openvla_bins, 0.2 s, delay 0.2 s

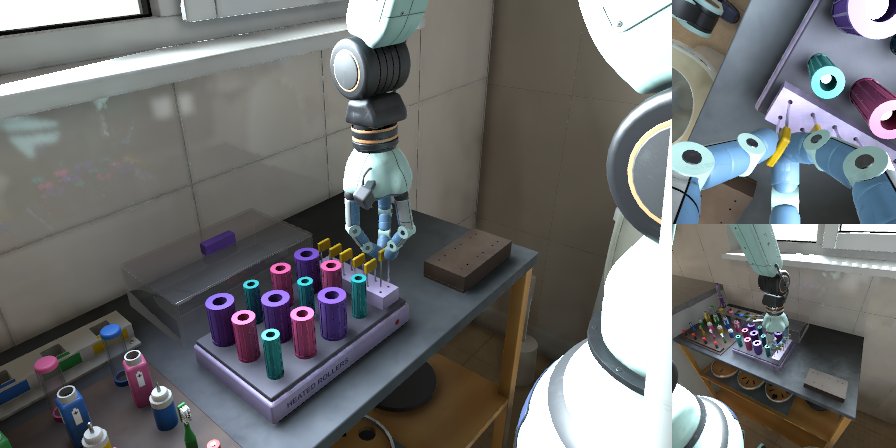R 66 34 753, 10 90 42, -71 -23 66, 2, tips 0 -12 147, 6 4 146, -6 4 145. Base. Camera 1272, -5 -89 -46

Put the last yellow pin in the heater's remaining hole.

128 128 128 128 128 128 0 128 128 128 129 128 129 127 128 129 128 128 128
